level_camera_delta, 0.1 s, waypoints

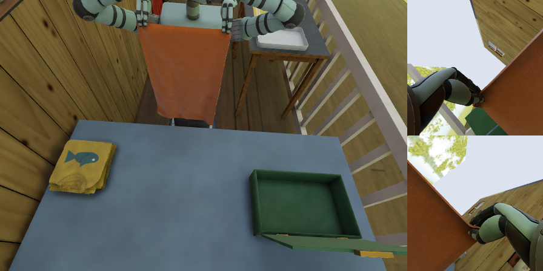R -180 384 674, -3 71 -71, 2 -71 -71, 0, tips 12 36 102, 20 48 105, 4 48 105. L 92 384 662, -4 71 -71, 4 71 70, 0, tips 13 -31 106, 17 -41 105, 2 -41 105. Base. Camera 1697, 4 85 53, 100 -5 0

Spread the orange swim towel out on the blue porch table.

R501500498500500500500t503514493i497489495m500494497 L503502498500500500500t503473488i499516493m502506496
